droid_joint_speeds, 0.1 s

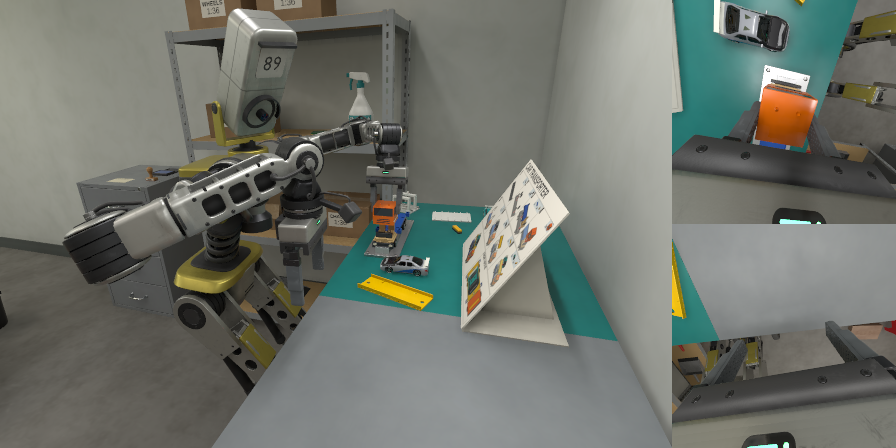R joints 147 86 -124 125 107 -106 40, 302 -354 969, 0 0 -100, 0 -100 0, 110. L joints 101 48 -89 116 -75 86 152, 379 136 928, -2 -17 -98, -99 10 0, 60. Torso joints 311. Base. Camera 494 -899 1294, -23 90 -37, 97 23 -4

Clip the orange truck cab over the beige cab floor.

[0.00, 0.00, 0.00, 0.00, 0.00, 0.00, 0.00, 0.00, -0.05, 0.02, -0.02, 0.01, -0.05, -0.04, -0.02, 0.55, 0.000, 0.000, 0.000, 0.00]
